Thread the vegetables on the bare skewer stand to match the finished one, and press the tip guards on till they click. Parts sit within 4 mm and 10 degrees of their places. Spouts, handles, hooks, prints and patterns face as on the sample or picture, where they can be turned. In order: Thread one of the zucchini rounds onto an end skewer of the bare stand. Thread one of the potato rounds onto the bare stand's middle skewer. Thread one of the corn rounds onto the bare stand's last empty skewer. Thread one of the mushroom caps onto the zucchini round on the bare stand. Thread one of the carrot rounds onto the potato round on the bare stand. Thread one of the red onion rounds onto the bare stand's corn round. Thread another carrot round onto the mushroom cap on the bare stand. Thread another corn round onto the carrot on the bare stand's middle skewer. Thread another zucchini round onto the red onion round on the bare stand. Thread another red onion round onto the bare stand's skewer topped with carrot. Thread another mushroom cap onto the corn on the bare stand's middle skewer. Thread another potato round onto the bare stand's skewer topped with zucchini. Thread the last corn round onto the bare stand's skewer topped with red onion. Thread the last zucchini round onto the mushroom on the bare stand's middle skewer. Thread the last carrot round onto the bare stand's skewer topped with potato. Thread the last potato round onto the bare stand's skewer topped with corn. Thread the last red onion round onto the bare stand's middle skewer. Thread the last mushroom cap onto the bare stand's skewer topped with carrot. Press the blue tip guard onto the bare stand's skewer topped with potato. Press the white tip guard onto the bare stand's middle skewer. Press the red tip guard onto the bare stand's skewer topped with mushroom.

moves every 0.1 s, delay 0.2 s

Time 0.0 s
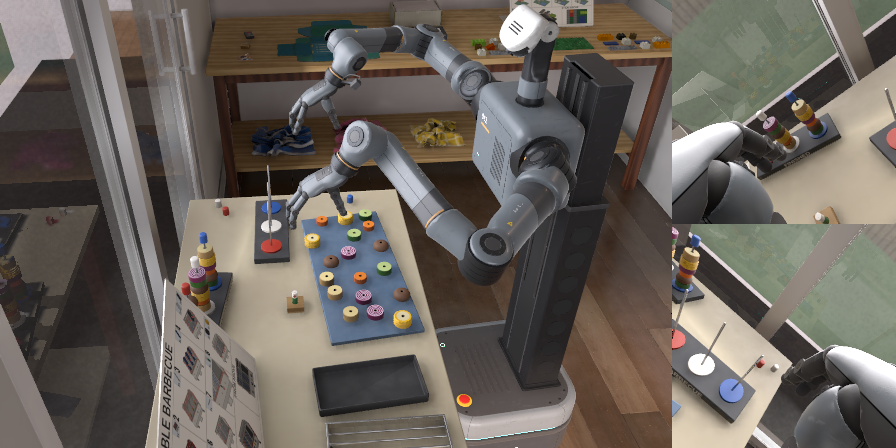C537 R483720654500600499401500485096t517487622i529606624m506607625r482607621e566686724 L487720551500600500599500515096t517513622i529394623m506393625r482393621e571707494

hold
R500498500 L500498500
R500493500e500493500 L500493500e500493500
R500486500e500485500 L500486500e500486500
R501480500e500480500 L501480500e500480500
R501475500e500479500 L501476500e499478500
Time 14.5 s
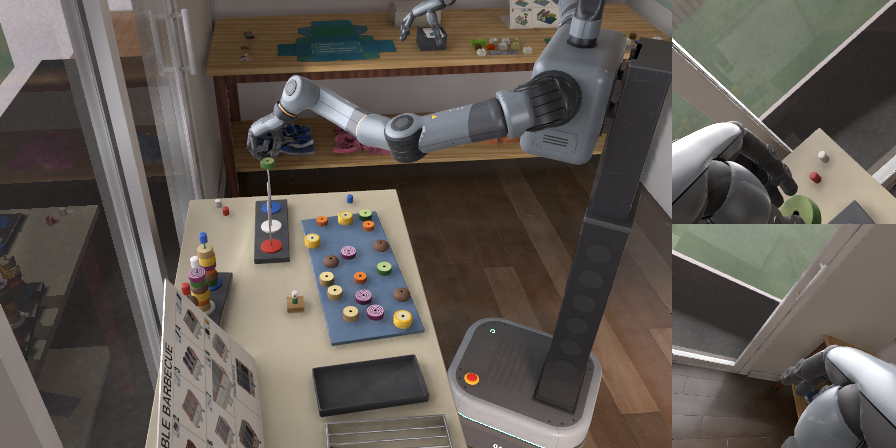C537 R563685728500600499412500547096t517487622i529606623m506607625r482607621e672651734 L450731640500600500600500497017t517471624i525438624m506438625r487459566e538684572

L500502500t500495499i500502499m500501499r500500498
L500505500t500500501i500501500m500499500r500500501
L500508500t500497500i500502500m500501500r500500499
L501515500t500497499m500501500r500500498
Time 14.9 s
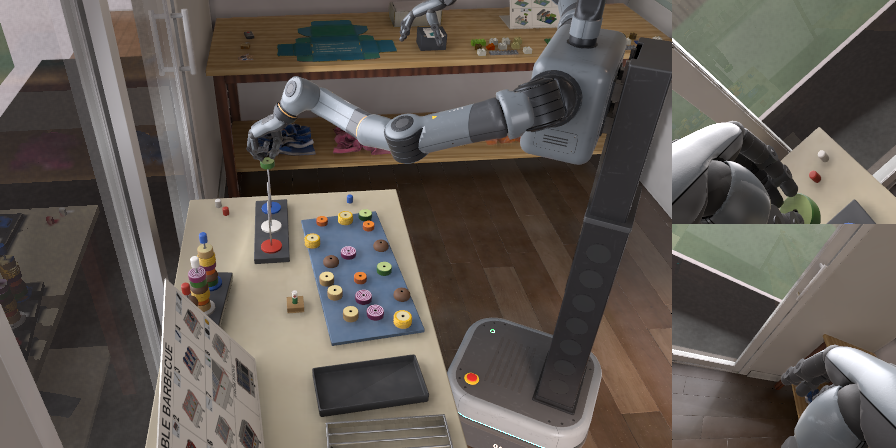C537 R563685728500600499412500547096t517487622i529606623m506607625r482607621e672651734 L450732640500600500600500497012t517468623i525439624m506440624r487460566e538684573

L501522499502500499500t500501500i500498500m500498501r500500501
L500525498505500499500
L499524497507500499500t500505502i500497501m500496502
L499522497509500499500i500497501
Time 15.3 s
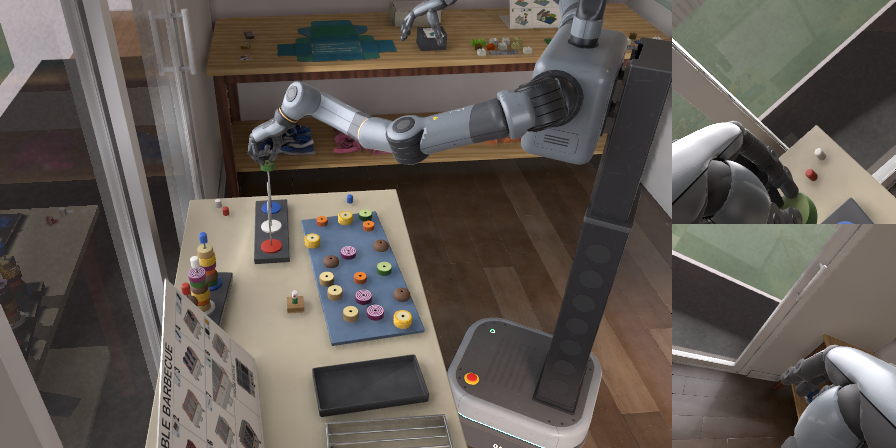C537 R564685728499600499412500547096t517487622i529606623m506607625r482607621e672651734 L450736640500600502600501497007t517464622i525441624m506441623r487460565e539686573

L500522497509500499500t500505501i500497501m500495502
L500522497509500500500t500504501m500495503
L500522497509500500500
L500524497508500499500
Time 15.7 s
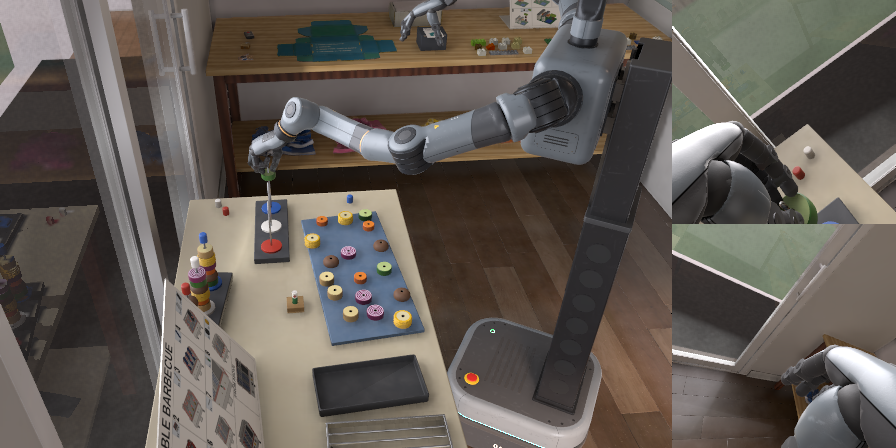C537 R563685727499600499412500547096t517487622i529606623m506607625r482607621e672651734 L450743639500599514600500497012t517468624i525438625m506440624r487460567e541690569

L500527498506499499500i500501500
L500531499m500495502
L501534499501500499500
L501536500t499501500i500501500
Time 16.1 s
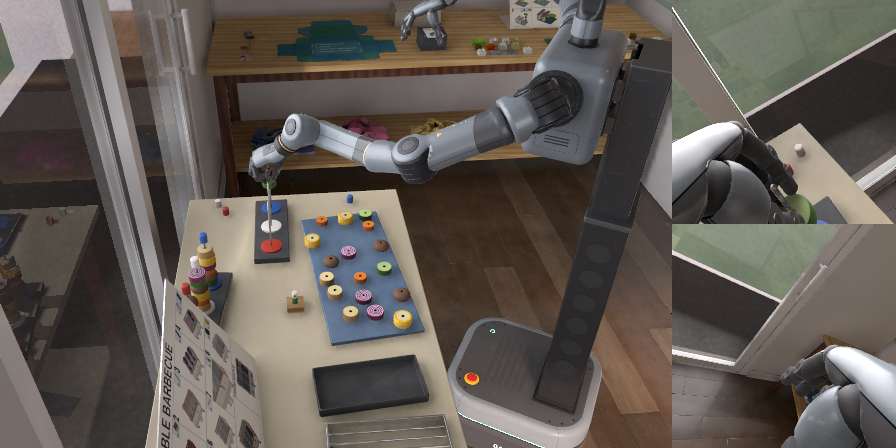C537 R564685727499600499412500547096t517487622i529606623m506607625r482607621e672651734 L450750639500597525600500497014t517469624i525437625m506440624r487460567e542695566

L500536500m500494503
L500532500
L501528499
L501522499t500501500
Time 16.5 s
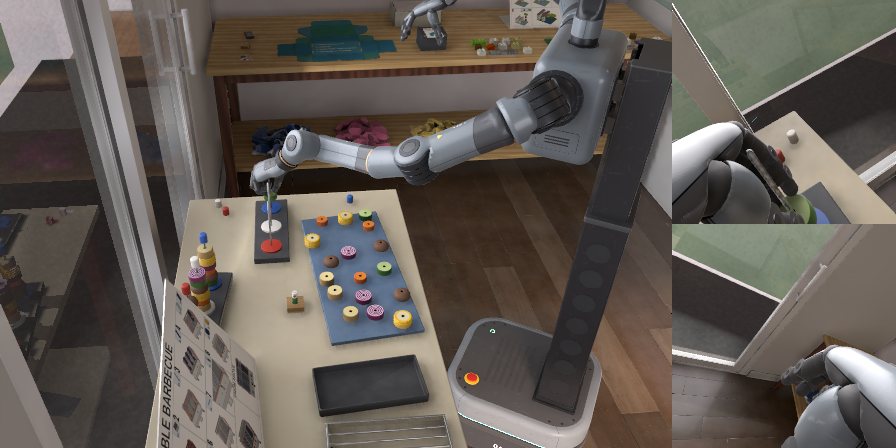C537 R564685727499600499412500547096t517487622i529606623m506607625r482607621e672651734 L450761639501596526600500497014t516469624i525438625m506439624r487460567e544698571

L501517499
hold
Lt501500500
L500509499
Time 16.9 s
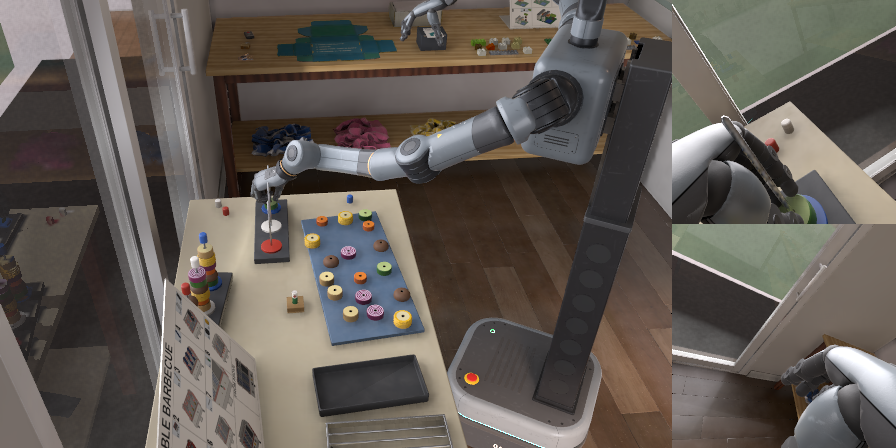C537 R564685728499600499412500547096t517487622i529606623m506607625r482607621e672651734 L450767639500597526600500497014t516469624i525438625m506439624r487460567e546699575

hold
Lm500494503
L501507499t501502500i500498500m500492503
L501500499
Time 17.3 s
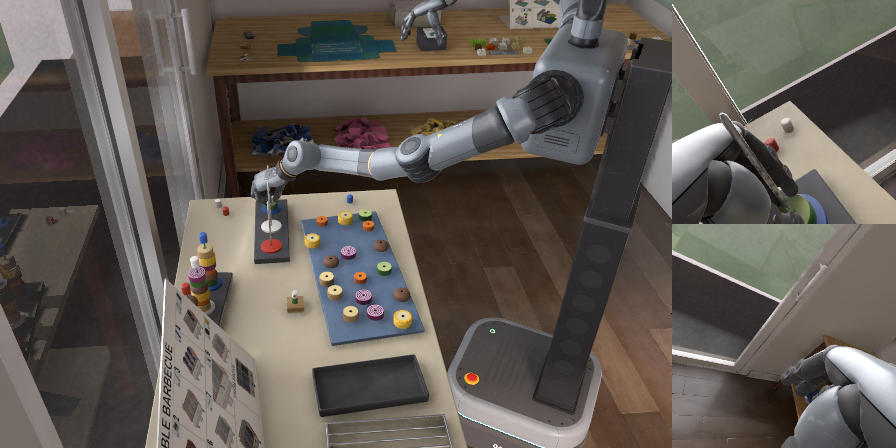C537 R564685727499600499412500547096t517487622i529606623m506607625r482607621e672651734 L450768639500597526600500497014t516469624i525438625m506439624r487460567e546699575

L500489499t500503500i500497500m500491503e496496487
L499471500t500507500i501493500m500486501e494490480
L500454501t500512500i501488500m500490498
L501447500i501489500m500494498
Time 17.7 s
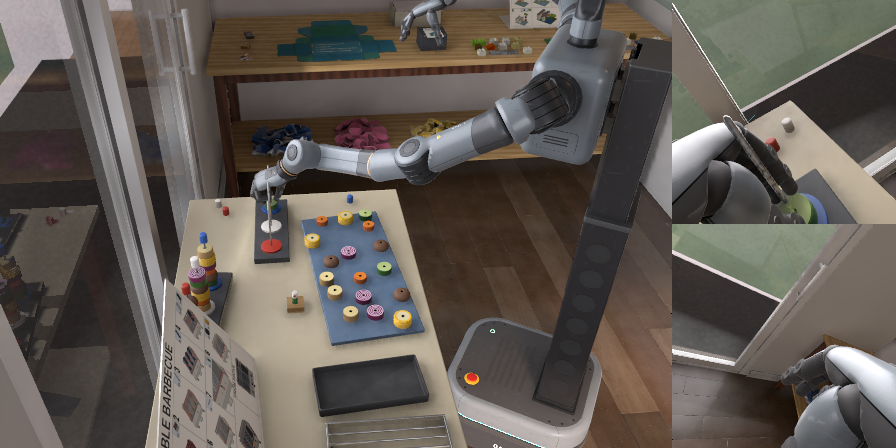C537 R563685728500600499412500547096t517487622i529606623m506607625r482607621e672651734 L450766639501597526600500497020t517471624i525436625m506432627r487460567e545699572

L501447500m500499498
L501449499
L502454496
L509465483499500500500e498488472
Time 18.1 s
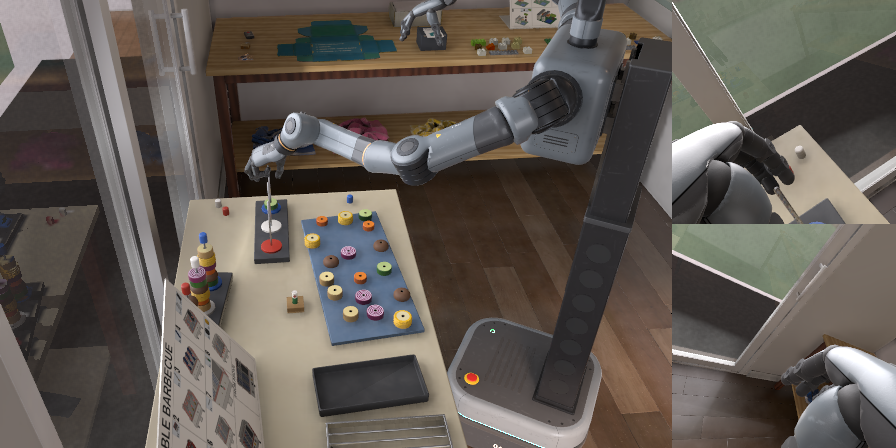C537 R563685727500600499412500547096t517487622i529606623m506607625r482607621e672651734 L450745639501597526600500498041t517482624i526425625m506423625r487460567e542693564

L517477470497501500500e503491460
L522489459496501500500
L524498455496501499500
L524509455496501499500
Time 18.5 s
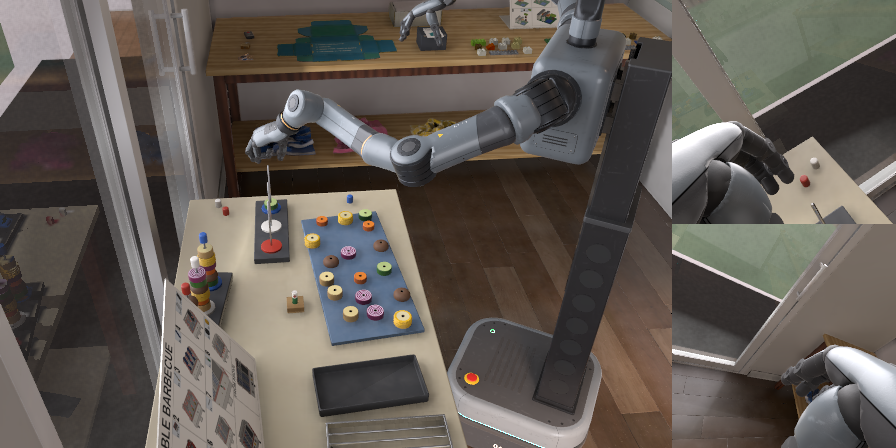C537 R563685728500600499412500547096t517487622i529606623m506607625r482607621e672651734 L454729632500597524600500497042t517482624i526424625m506424624r487460567e541688552

L523516456496500499500
L523521457496500499500
L523524459496501500500e521493464
L522526460496501500500
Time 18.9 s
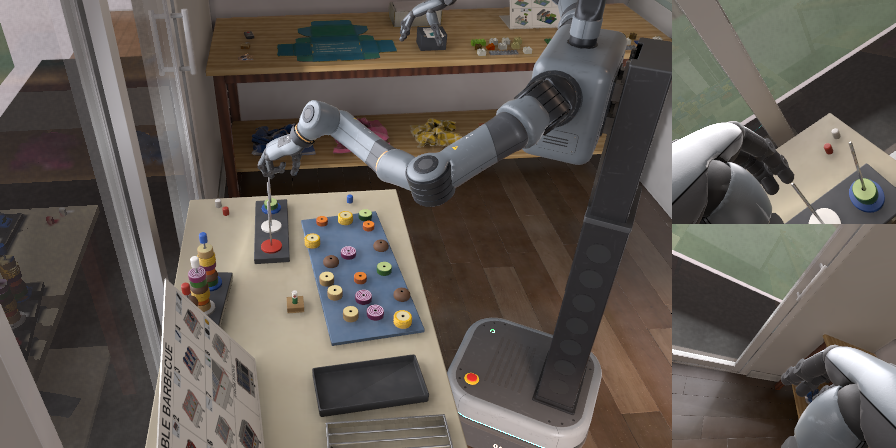C537 R563685727500600499412500547096t517487622i529606623m506607625r482607621e672651734 L464731612500598518600500497042t517482624i526424625m506424624r487460567e548688532

L522527459496501499500
L522526460496501499500
L522525460495500500500
L522524459495500500500
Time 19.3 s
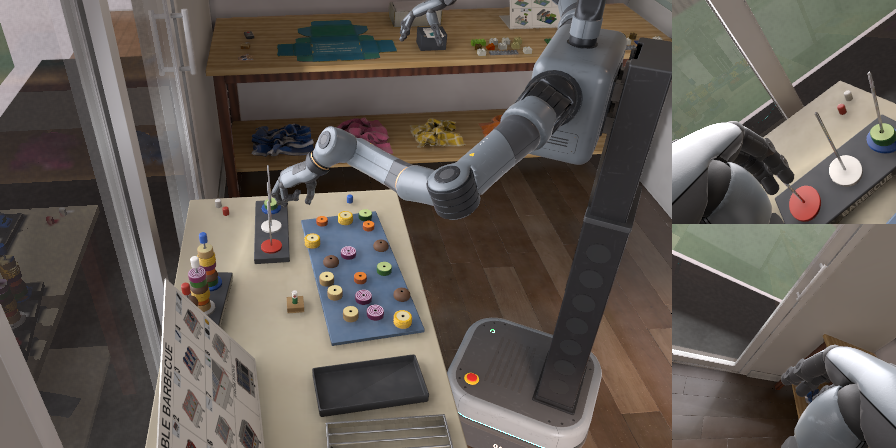C537 R563685727500600499412500547096t517487622i529606623m506607625r482607621e672651734 L473742594501599512600500496042t517482624i526424625m506424624r487460567e558684518

L522523459496500500500
L523520458496501500500e520478480
L523520459496501500500e518476483
L518520466497500500500
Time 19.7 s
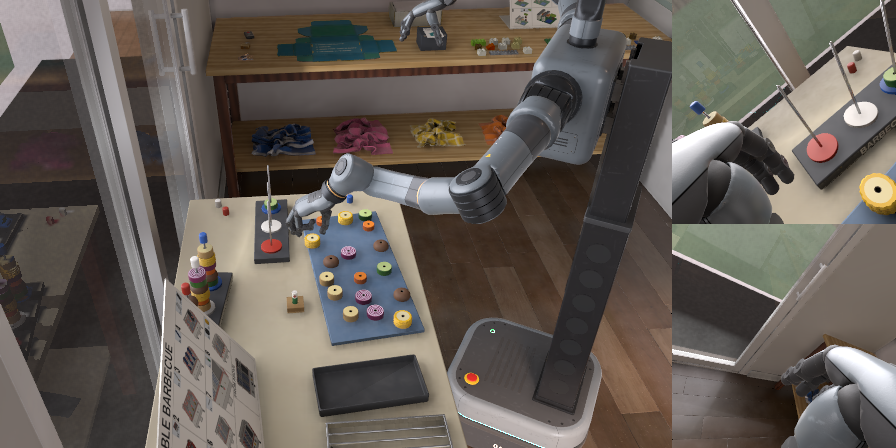C537 R563685728500600499412500547096t517487622i529606623m506607625r482607621e672651734 L483753575500600506600500495042t517482624i526424625m506424624r487460567e567679507

L513522476498500499500
L507519487
L502514495499500500500
L500507500
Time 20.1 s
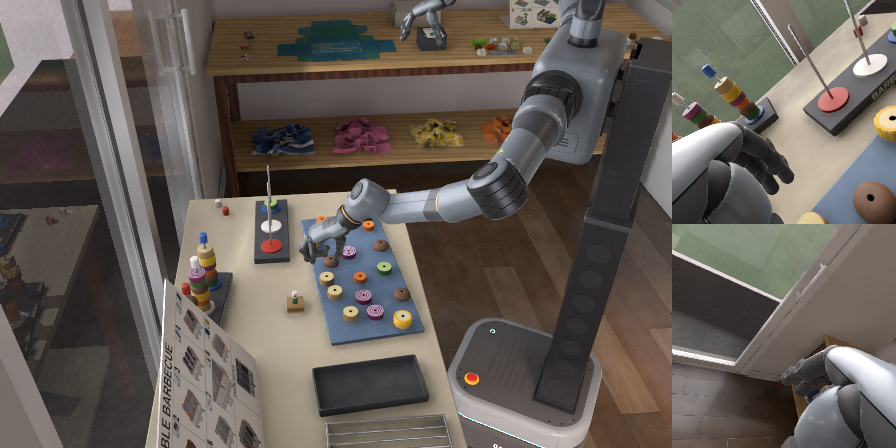C537 R563685727500600499412500547096t517487622i529606623m506607625r482607621e672651734 L491762560500600502600500495042t517482624i526424625m506424624r487460567e574673502

hold
L500500500
hold
hold
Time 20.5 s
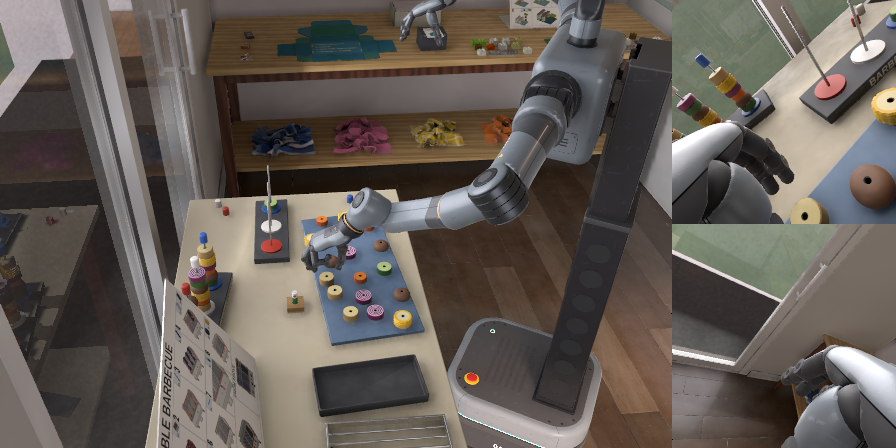C537 R563685728500600499412500547096t517487622i529606623m506607625r482607621e672651734 L491766559500600501600500495042t517482624i526424625m506424624r487460567e574676502

hold
L500509500
L500518500
L500521500
L500518500t500496500i500503500m500502500
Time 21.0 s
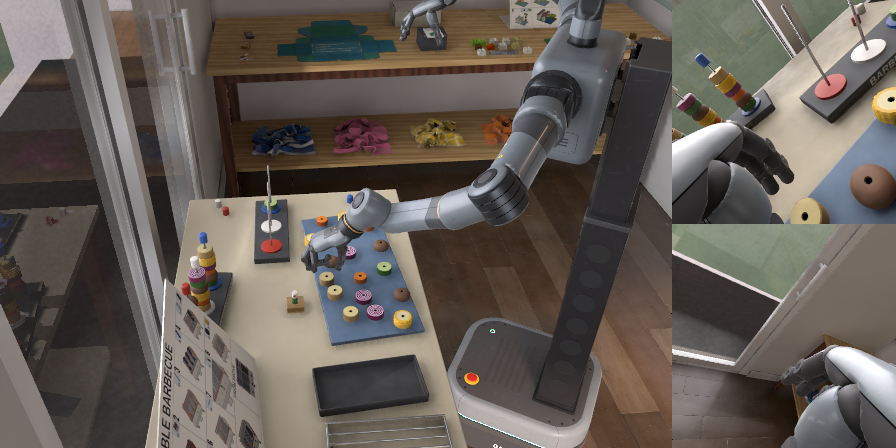C537 R563685728500600499412500547096t517487622i529606623m506607625r482607621e672651734 L491767559500600501600500495042t517482624i526424625m506424624r487460567e574677502

L500514500t500494500i499506500m500505500
L500510500
L501505500t500495500i499506500m500505500
Lt500501500i500501500m500505500
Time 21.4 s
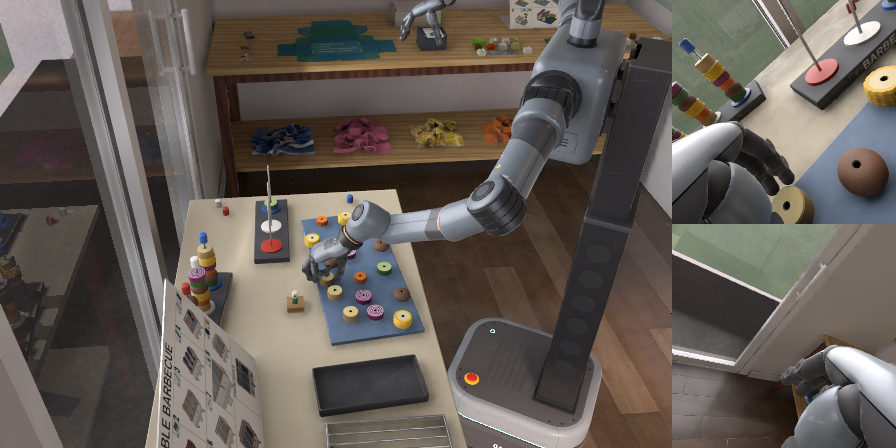C537 R563685728500600499412500547096t517487622i529606623m506607625r482607621e672651734 L491775559500600501600500495037t517480624i526426625m506425624r487460567e575684504

L501502499t500499500i500502500m500501500
Lt500494499i500504499m500501499r500500498
Lt501489498i500505499m500502499r500500497
Lt501488498i500505499m500503499
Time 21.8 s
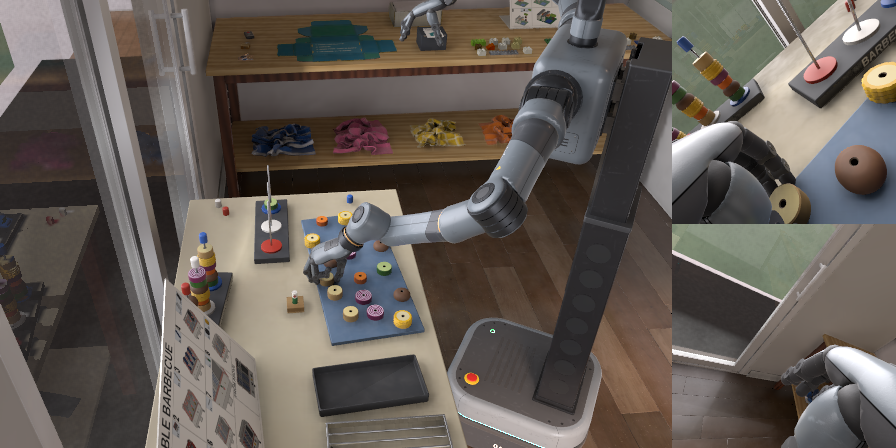C537 R563685728500600499412500547096t517487622i529606623m506607625r482607621e672651734 L491776559500600501600500495033t517479624i526429625m506429625r487460567e575685504

L500500499i500506499m500504499r500500497
L500493500m500505499r500500497
L500484501r500500497
L496471506r500500497
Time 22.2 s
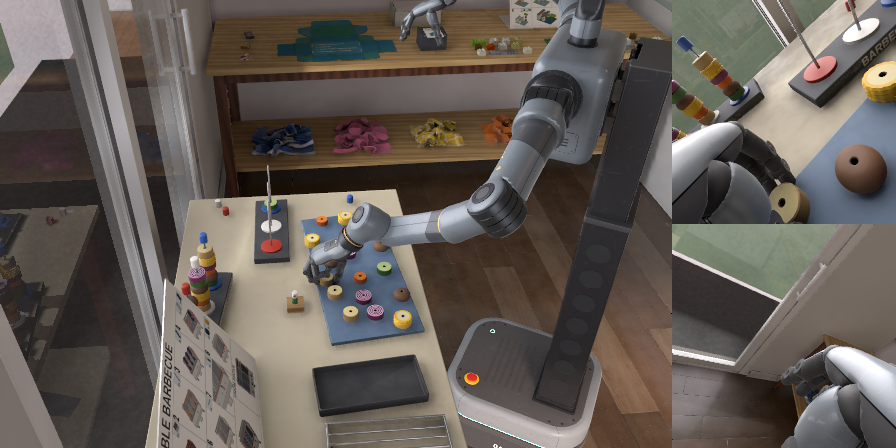C537 R563685728500600499412500547096t517487622i529606623m506607625r482607621e672651734 L491776559500600501600500495031t517477623i526430625m506429624r487460564e575685504

L491462513
L483464523500499499500r500499497
L477471532
L474473535
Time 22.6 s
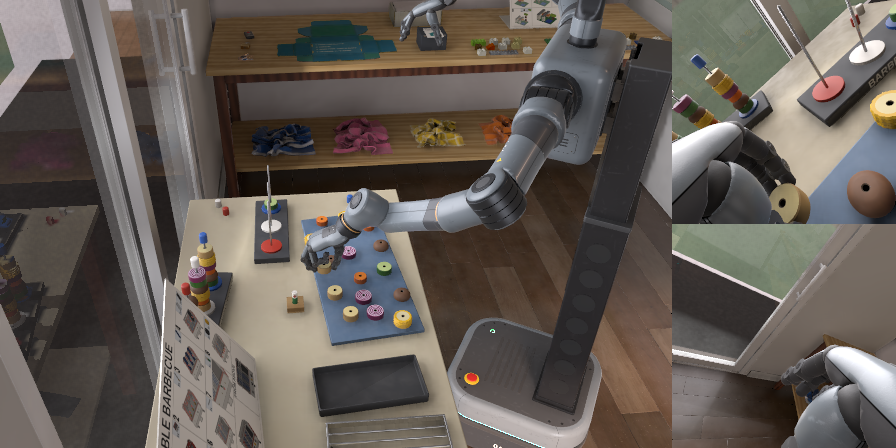C537 R563685727500600499412500547096t517487622i529606623m506607625r482607621e672651734 L489765562500600501600500495031t517477624i526430625m506429624r487460560e573678503

L475472535r500499498e476507520
L476470535500499501500
L477468533
L477468533
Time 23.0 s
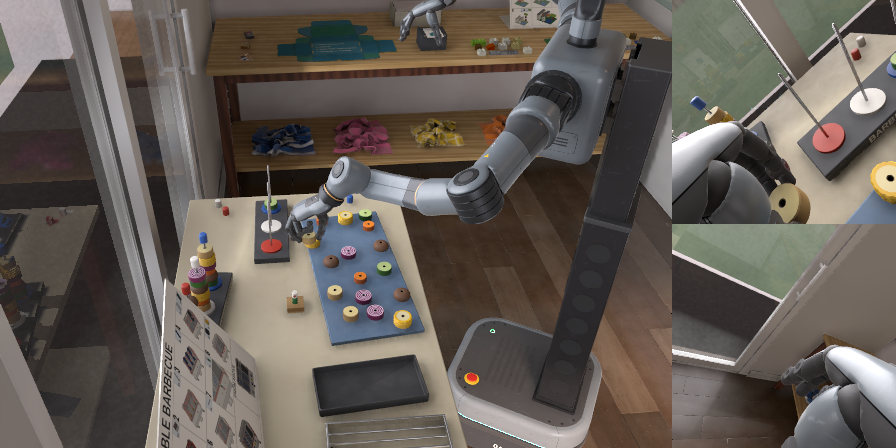C537 R563685728500600499412500547096t517487622i529606623m506607625r482607621e672651734 L479752577501600501600499495031t517477624i526430625m506429624r487459558e564681510

L476468533
L475471534500499500500
L474474536
L473482538
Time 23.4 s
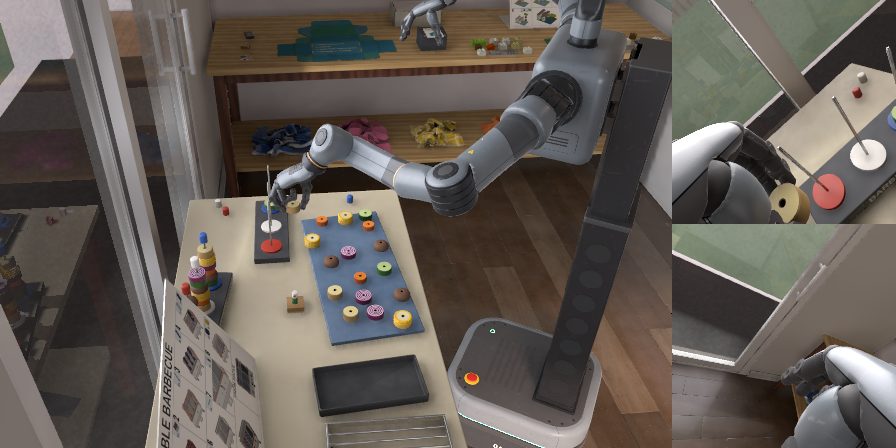C537 R563685728500600499412500547096t517487622i529606623m506607625r482607621e672651734 L469738591501600500600499496031t517477624i526430625m506429624r487458556e554684521

L473490539
L476499534
L480505528500499501500
L488509516e494500521
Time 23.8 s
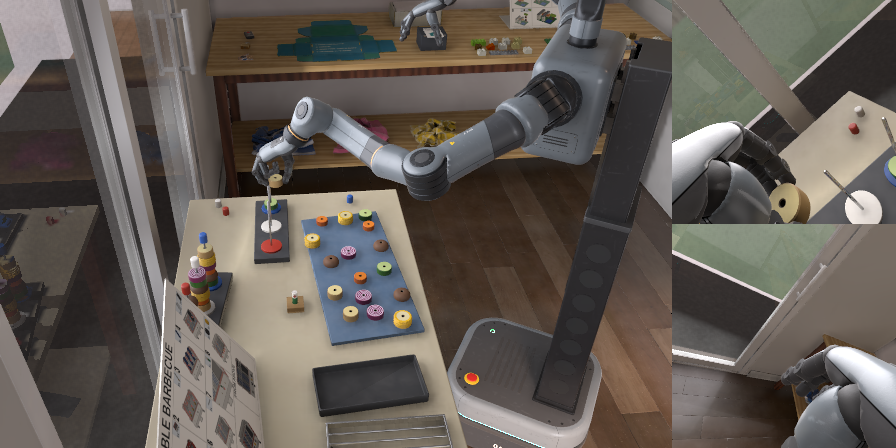C537 R563685728500600499412500547096t517487622i529606623m506607625r482607621e672651734 L457730608501600500600499497031t517477624i526430625m506429624r487458556e544686540

L495509506
L499506500
hold
hold
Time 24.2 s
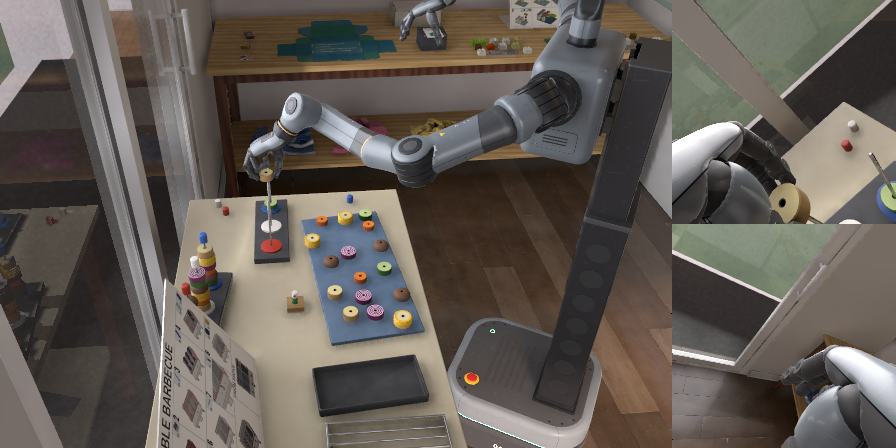C537 R563685728500600499412500547096t517487622i529606623m506607625r482607621e672651734 L451733616501600500600499498031t517477624i526430625m506429624r487458556e541686550

hold
L500504501
L501507501
L501508500
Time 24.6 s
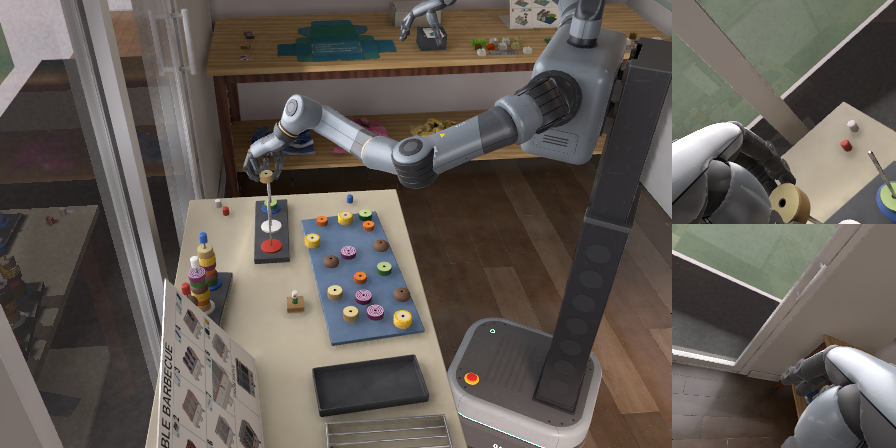C537 R563685728500600499412500547096t517487622i529606623m506607625r482607621e672651734 L452734616500600500600500498031t517477624i526430625m506429624r487458556e541686550

L500507500
L500507500
L500507500
hold
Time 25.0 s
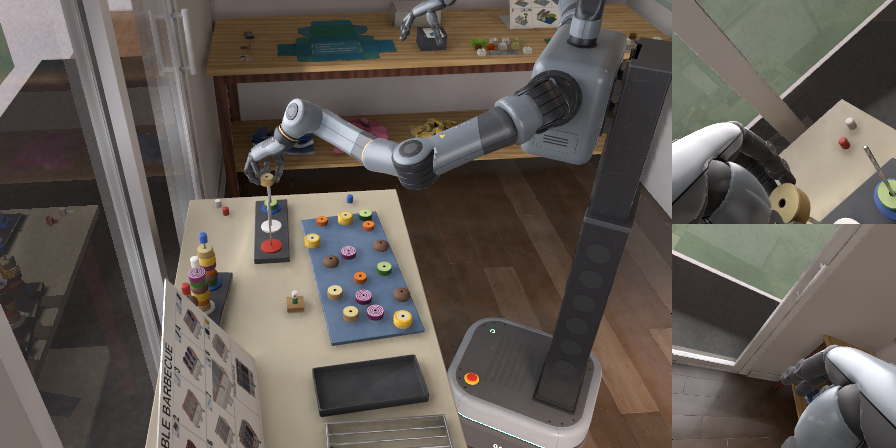C537 R563685728500600499412500547096t517487622i529606623m506607625r482607621e672651734 L452737617500600500600500498031t517477624i526430625m506430624r487458556e541688551

L500506499
hold
hold
L500503499t502492499i500505499m500503499r500499500
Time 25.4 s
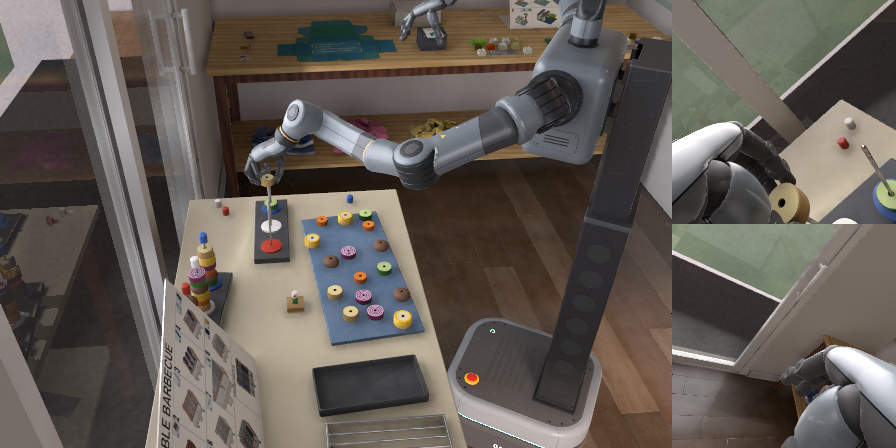C537 R563685728499600499412500547096t517487622i529606623m506607625r482607621e672651734 L452737617500600500600500498031t517477624i526430625m506430624r487458556e541688551

L500501499t501497500i500502500m500501500
Lt500501500i500499500m500499500r500501500
L500501499t500501500r500501500
Lt500501500i500498500m500498500
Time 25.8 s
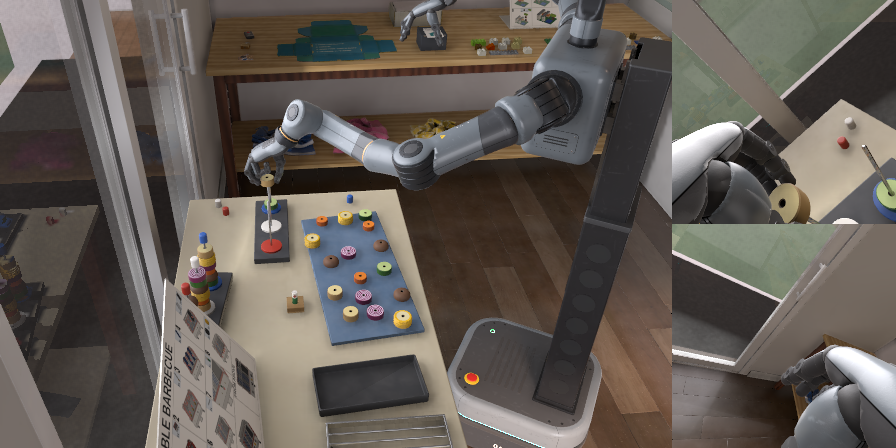C537 R563685728500600499412500547096t517487622i529606623m506607625r482607621e672651734 L452737617500600500600500498032t517478624i526430625m506429624r486457556e541688551

L500500500t500502500i500497500m500497500
L500496500t500504500i501494500m500495500r500500502
L500489500i500495500m500497500r500501505
L499482501i500498500r500502506
L500480502t500495500i500505500m500503500r500501508
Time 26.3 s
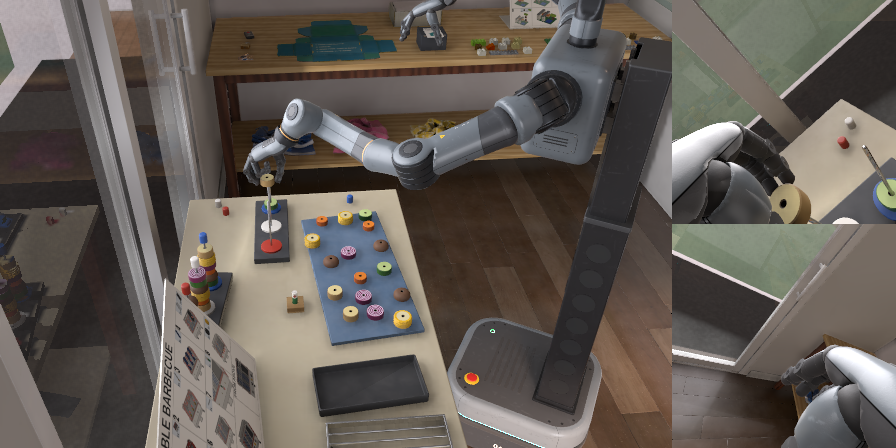C537 R563685728500600499412500547096t517487622i529606623m506607625r482607621e672651734 L452736617500600500600500498040t517482624i526425625m506425624r487459557e541688551

L500487502t500489500i499511500m500509500r500500506
L500497501t500487499i499513499m500512500
Lt500490499i499507499m500511500
L500502500t500497500i499505500m500505500
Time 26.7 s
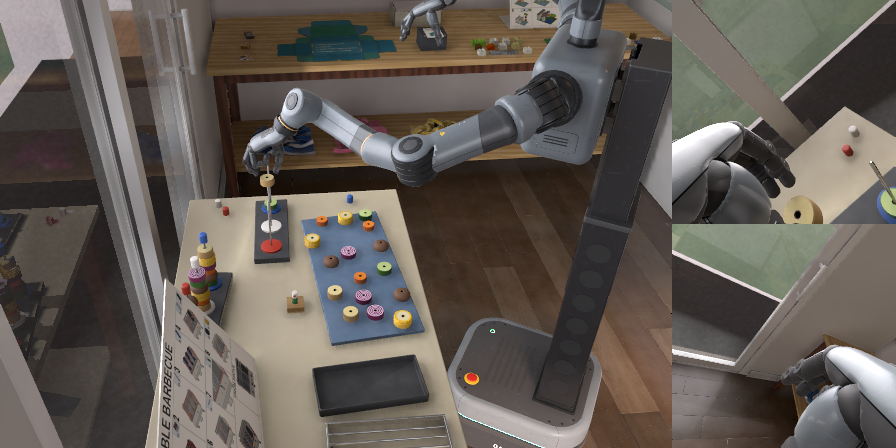C537 R563685728500600499412500547096t517487622i529606623m506607625r482607621e672651734 L452730617500600500600500498029t517476624i526431625m506430625r487460566e540685551

L500502500t500499500m500503500
L500502500i500501500m500501500
Lt501497499i500502499m500503499r500500499
L500502500t500499500i500501500m500501500r500501500
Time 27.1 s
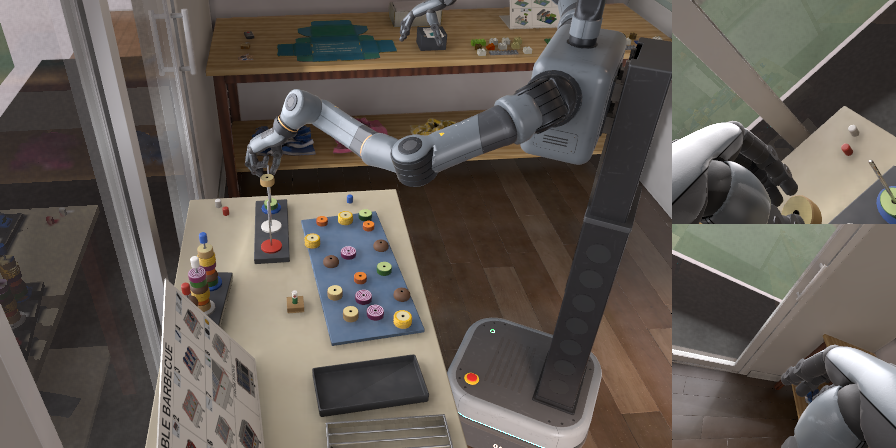C537 R563685728500600499412500547096t517487622i529606623m506607625r482607621e672651734 L451731617500600500600500498016t517470623i525437625m506438625r487460567e540686551

Lt500499500i500502500m500501500r500501500
L500502500t500496499i500503499m500502499r500500499
L500505500t500500501i500499500m500499500r500499500
L501510499i500499500
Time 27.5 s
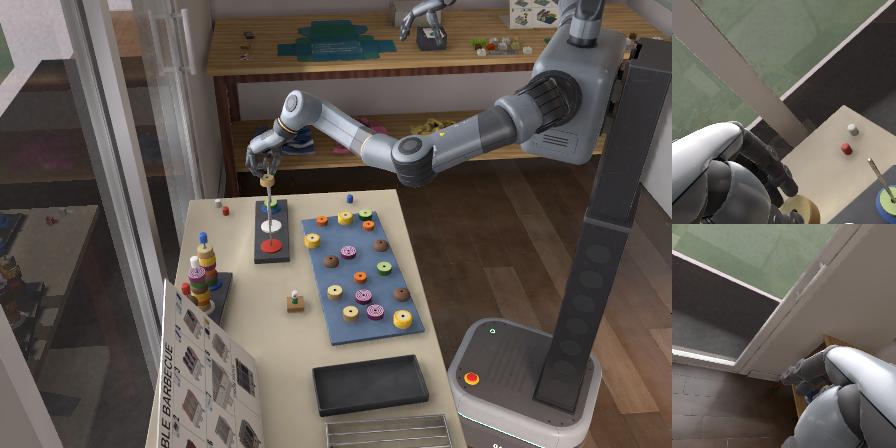C537 R563685728500600499412500547096t517487622i529606623m506607625r482607621e672651734 L451731617500600500600500498013t517468623i525439625m506439624r487460566e540686551

L501516499501500500500t500501501r500500501
L500525499502500500500t500501500
L500529498505500499500i500498501m500498502
L500530497507500498500m500497502
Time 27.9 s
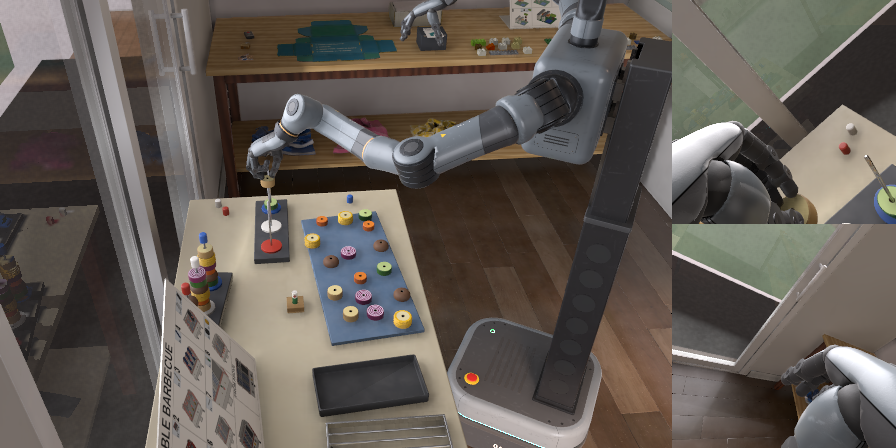C537 R564685728499600499412500547096t517487622i529606623m506607625r482607621e672651734 L452734617499600501600501497011t517467624i525440624m506440623r487460567e541687551

L499528496509500498500t500502501m500497503
L500527497509500499500i500498501m500496503
L500527497509500499500t500502501i500497501e507509491
L500527497509500499500m500495503
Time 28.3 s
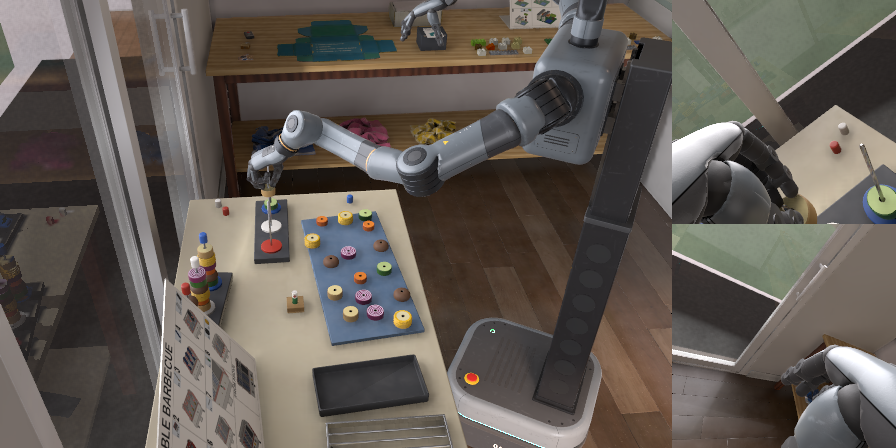C537 R564685727499600499412500547096t517487622i529606623m506607625r482607621e672651734 L451742617500599513600500497010t517467623i525440624m506441623r487460567e543691549

L500530498508500499500t500503500m500494503
L500534499506500499500i500501499
L501537499m500493503
L501539500m500492504
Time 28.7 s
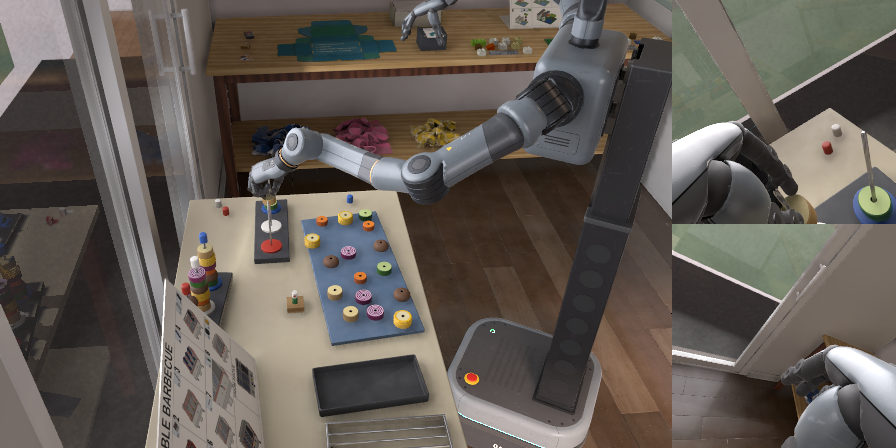C537 R564685727499600499412500547096t517487622i529606623m506607625r482607621e672651734 L451748616500597525600501497012t517467623i525437625m506441623r487460567e545694546

L501541500t499502501m500491504
L501541500m500494503
L501538500t500497499i500501499m500498501r500500499
L501534500t501493498i500504499m500501500r500500497
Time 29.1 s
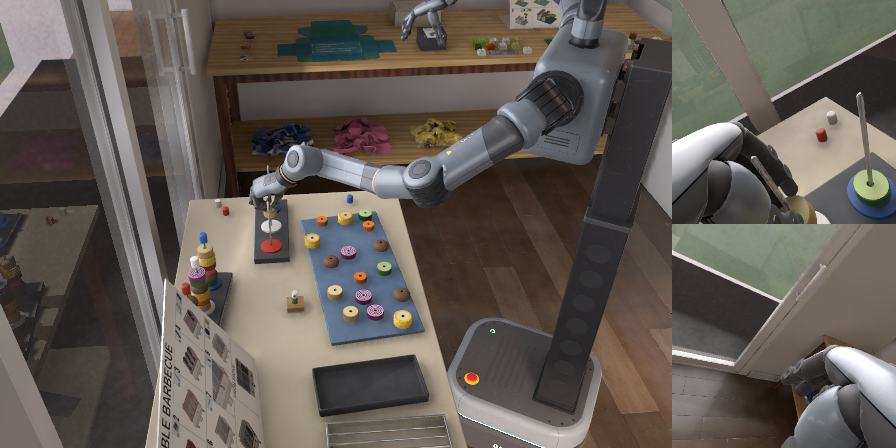C537 R564685727499600499412500547096t517487622i529606623m506607625r482607621e672651734 L451759616500597526600501497011t517468623i525438624m506441623r487460567e547698548

L501528500t501492498m500502500
L501522500t501493499i500503500m500501501r500500497
Lt500495499r500500497
L499516500r500500497
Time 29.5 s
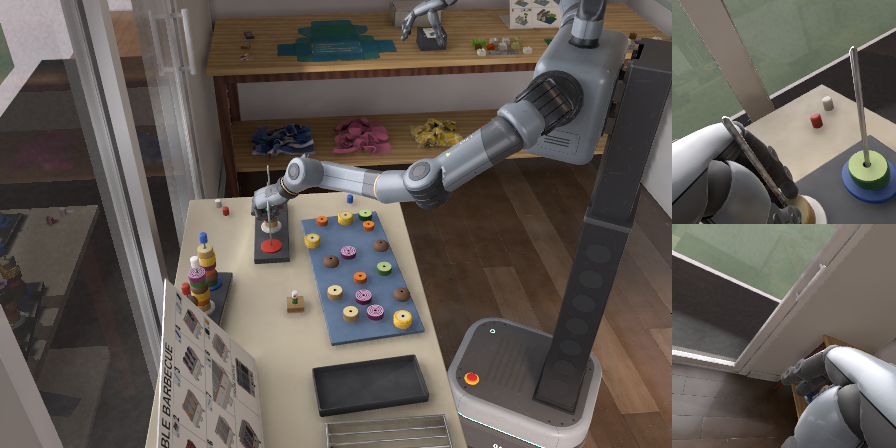C537 R564684727499600499412500547096t517487622i529606623m506607625r482607621e672651734 L452767616500596526600501497003t518463622i525442623m506445621r487460564e548702552

Lt500499500r500500497
Lt499501500i500499500m500497502r500500497
Lt499502501i500498501m500496503r500499498
L499517500t499503501i500497501r500499500
L499518500r500499502
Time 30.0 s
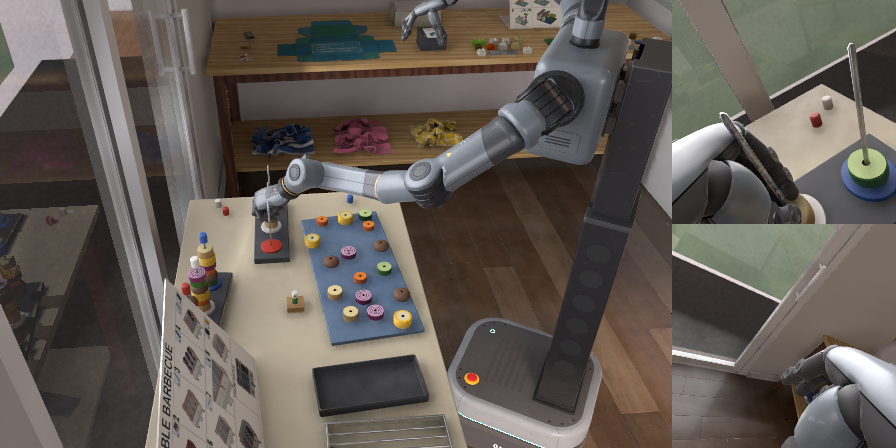C537 R564684727499600499412500547096t517487622i529606623m506607625r482607621e672651734 L452768616500596526600501497001t518462621i524443623m506445621r487460560e548702552

hold
Lm500495503r500500502
hold
hold
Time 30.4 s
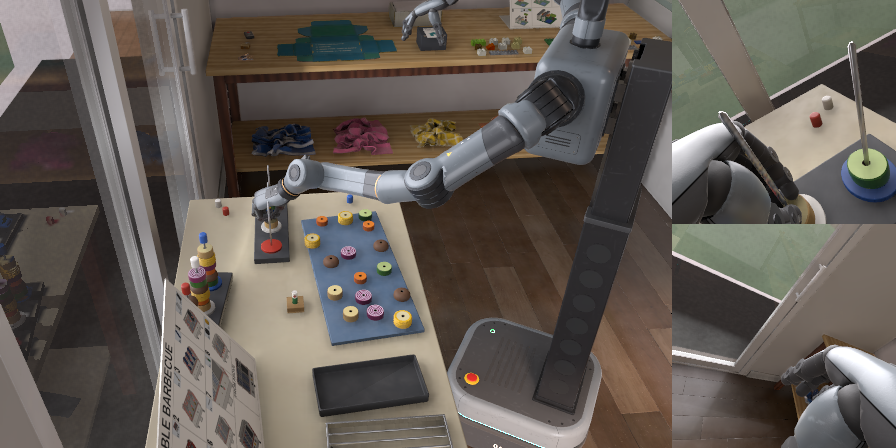C537 R564684727499600499412499547096t517487622i529606623m506607625r482607621e672651734 L452768616499596526600501497002t518463621i525442624m506446621r487459561e548702553

L500508500t500501501i500499501m500498502
L500496500t500499500i500501500m500500501r500500499
L499476500t500501500i500500499m500500499e496488486
L499454500t500501499i500499499m500499499
R502499499 L501442499t500502499i500497500m500497499
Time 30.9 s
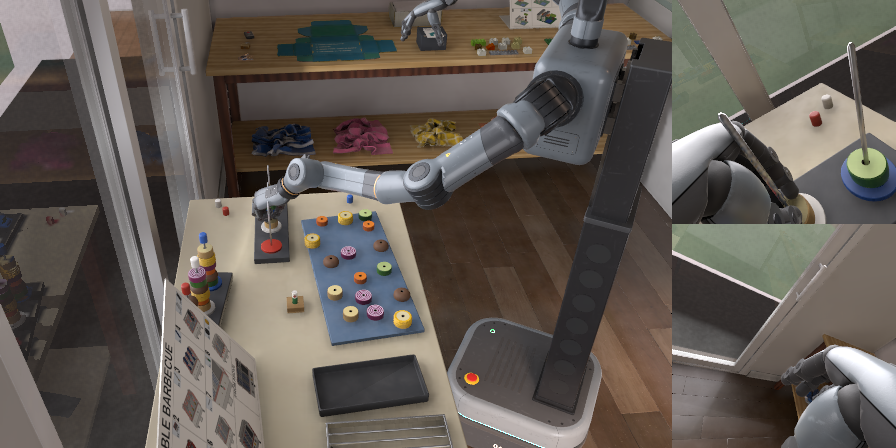C537 R563685728500600499412500547096t517487622i529606623m506607625r482607621e672651734 L452767616501597526600500497004t518464622i525441624m506445622r487459562e548702551

L501442499t500502499i500496500m500496500
L500447499t500510501i501489501m500488502r500500502
L500455499499501499500t500517502i501484501m500482503r500501504
L507469496498503500500t499516502i501485501m500482503r500501505
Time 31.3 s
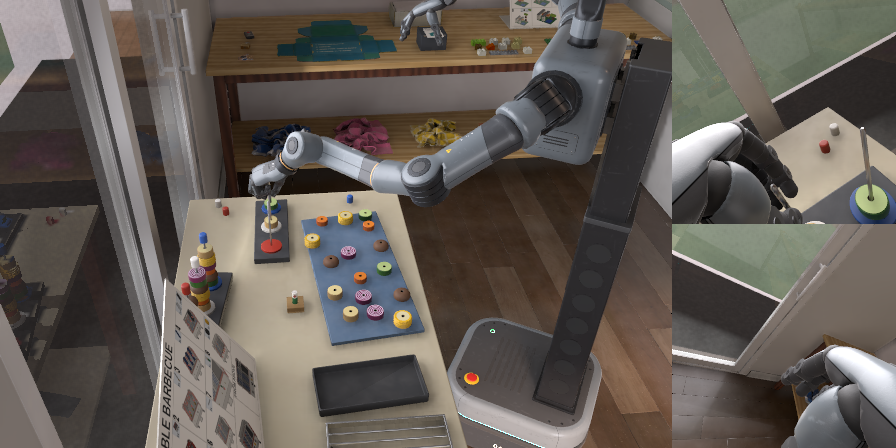C537 R563685727499600499412500547096t517487622i529606623m506607625r482607621e671651734 L452746616500597526600500497008t518466621i525439624m506443621r487459561e546694544

L517485491496505500500t499511501i501490500m500488502e504488479
L528505484494508500500r500500502
R502499499 L535520481493510501500
L537532480493510501500t500501500m500499500
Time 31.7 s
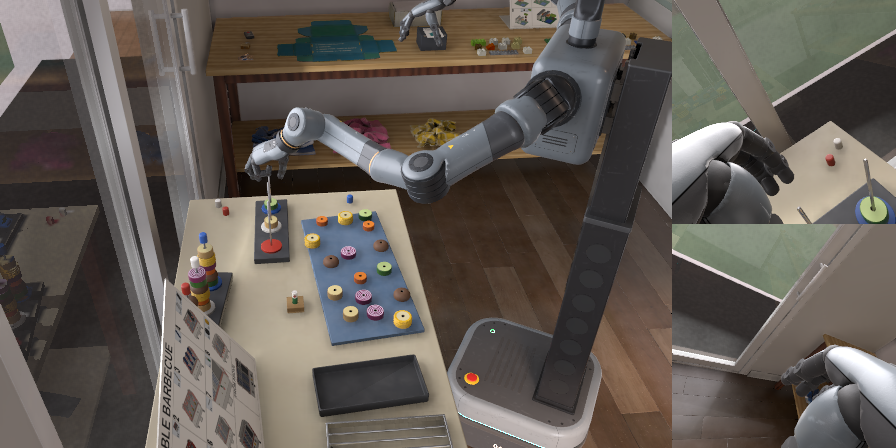C537 R563685728500600499412500547096t517487622i529606623m506607625r482607621e671651734 L455732614501597523600500493043t517483623i526423625m506423624r487460566e546688538

R500500500 L536536480493510501500t500501500
L533540482492510501500
L530541485492510501500
L523540488494509501500
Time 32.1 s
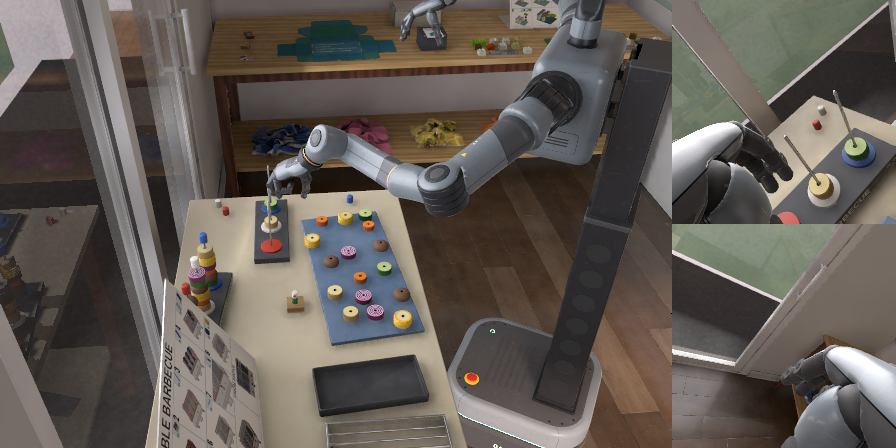C537 R563685727500600499412500547096t517487622i529606623m506607625r482607621e672651734 L471744605502599512598501479047t517485623i526421624m506421624r487460566e554688525

L515536492495508500500
L507527496497504500500e502506502
L502517499498502500500
L500507500
